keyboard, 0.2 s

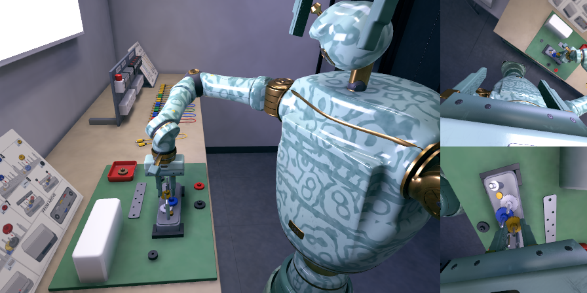R -144 537 678, -1 100 0, -99 -1 -10, 28. L 141 36 383, -15 99 -8, -44 0 90, 110. Base. Camera 631, 2 48 88, 100 -4 0

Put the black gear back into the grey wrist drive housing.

R> d1 r25 w1
